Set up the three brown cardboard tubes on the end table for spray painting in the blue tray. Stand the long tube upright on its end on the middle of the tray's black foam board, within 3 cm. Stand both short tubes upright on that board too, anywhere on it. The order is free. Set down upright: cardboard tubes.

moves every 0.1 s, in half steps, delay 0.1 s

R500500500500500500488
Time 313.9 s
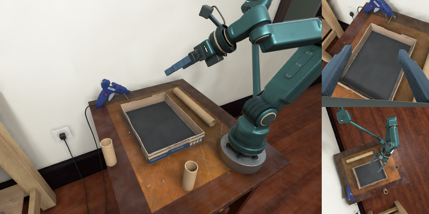C537 R509556371437565543563511577080

R500504496494500501500
R499508488485502504500
R499520476469506508500
R497532459450510514500
R497544445434512516500
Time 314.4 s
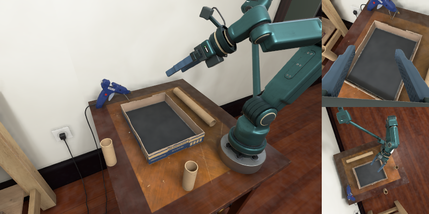C537 R508558368436568535564523573068

R498550433424516515500
R501552428418518510500
R503554424417522504500
R505556422418524498500
R508558420419526490500
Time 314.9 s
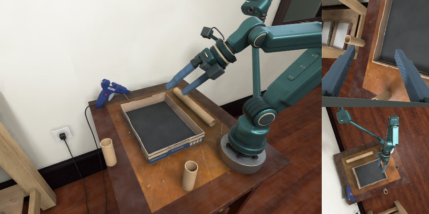C537 R508568356433574508568557545068

R512560419420526482500
R516562417423526474500
R522564418425526467500
R526566419429526457500
R532568421432526449500
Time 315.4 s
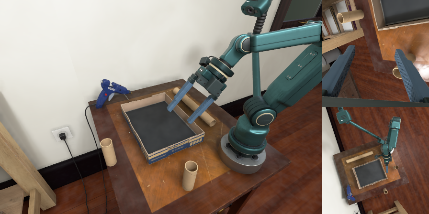C537 R512582339445580475583555494068

R535566426436524444500
R538562432443522441500
R538556440451520442500
R532546452462516449500
R524534467473512460500
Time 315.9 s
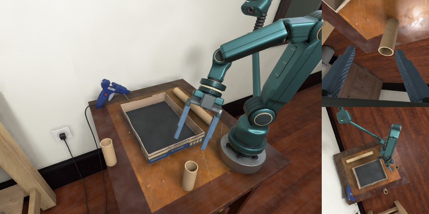C537 R518593326469582452593517468068

R517522480483506476500
R509510489492504487500
R504504497
hold
hold
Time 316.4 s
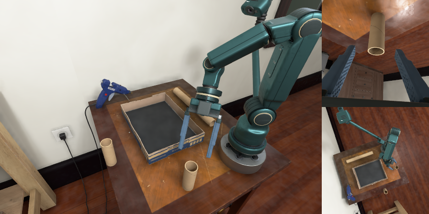C537 R521596323478581445593500463068

R495518489
R491536477
R485556462
R483568456
R483570454
R485566458
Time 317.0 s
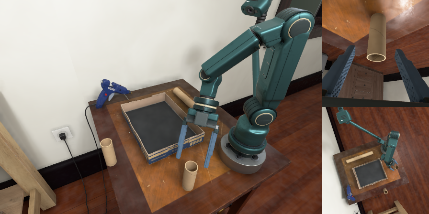C537 R519603318478581445593500463068

R488550468
R492536479
R495520489
hold
hold
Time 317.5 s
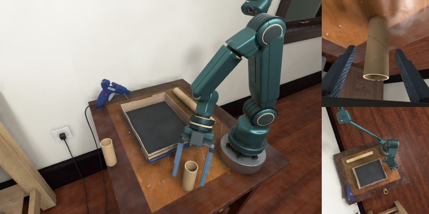C537 R517614312478581445593500463068

hold
hold
R500500500500500500463
hold
hold
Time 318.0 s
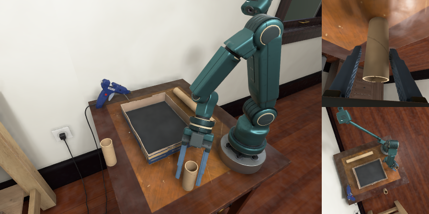C537 R517614311478581445593500463034

hold
R500494500
R500484500500500500497
R493464511500506500500
R484444530498518500500
R473426557498534500500
